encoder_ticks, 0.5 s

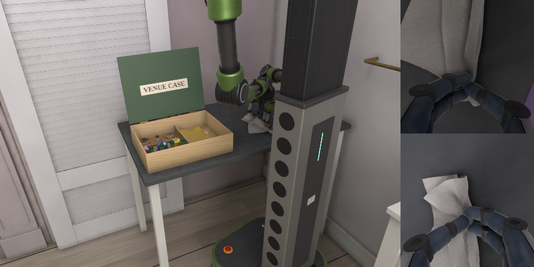R joints 20 -14 96 40 -89 80, 364 -249 32, 0 0 -100, -22 -98 0, 0, tips 0 -6 142, 12 6 144, -12 7 144. L joints -67 4 78 28 -51 132, 223 -218 31, 1 0 -100, -22 -98 0, 0, tips 0 5 142, 12 -4 144, -12 -5 144. Torso joints 768. Base. Camera -668 861 715, 72 -51 -46, -60 -80 -4
2274,1894,3143,2499,1037,2956,0,0,-6,142,12,6,144,-12,7,144,1285,2099,2931,2371,1465,3552,0,0,5,142,12,-4,144,-12,-5,144,768,0,0,2048

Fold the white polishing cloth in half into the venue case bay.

2270,1894,3143,2498,1040,2959,0,0,17,128,12,-12,135,-12,-12,135,1286,2097,2933,2373,1465,3551,0,0,-17,128,12,13,135,-12,14,135,768,0,0,2048
